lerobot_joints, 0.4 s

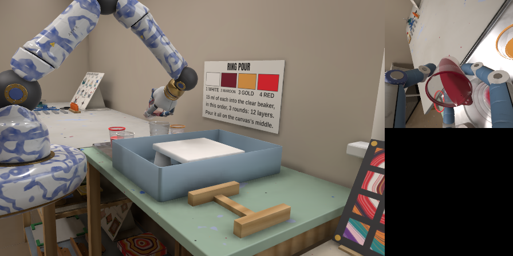R joints 5 34 -5 104 65 76 42, 516 147 146, -1 87 -50, 1 -50 -87, 45, tips 0 -31 146, 27 16 146, -26 15 146. Torso joints 467. Base. Camera 5 -863 290, 56 81 -18, 83 -56 4
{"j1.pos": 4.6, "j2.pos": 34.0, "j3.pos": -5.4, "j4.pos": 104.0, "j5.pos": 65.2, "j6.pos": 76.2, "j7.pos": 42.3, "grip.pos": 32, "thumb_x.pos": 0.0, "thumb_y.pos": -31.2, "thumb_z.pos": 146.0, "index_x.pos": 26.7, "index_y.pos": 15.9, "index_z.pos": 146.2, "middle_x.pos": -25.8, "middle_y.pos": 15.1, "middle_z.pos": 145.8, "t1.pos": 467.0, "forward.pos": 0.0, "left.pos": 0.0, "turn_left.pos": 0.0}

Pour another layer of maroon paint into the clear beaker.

{"j1.pos": 7.1, "j2.pos": 36.5, "j3.pos": -4.1, "j4.pos": 103.7, "j5.pos": 67.9, "j6.pos": 79.6, "j7.pos": 39.1, "grip.pos": 22, "thumb_x.pos": 0.0, "thumb_y.pos": -23.3, "thumb_z.pos": 143.6, "index_x.pos": 15.0, "index_y.pos": 8.6, "index_z.pos": 142.2, "middle_x.pos": -14.9, "middle_y.pos": 9.1, "middle_z.pos": 141.9, "t1.pos": 467.0, "forward.pos": 0.2, "left.pos": 0.0, "turn_left.pos": 0.0}
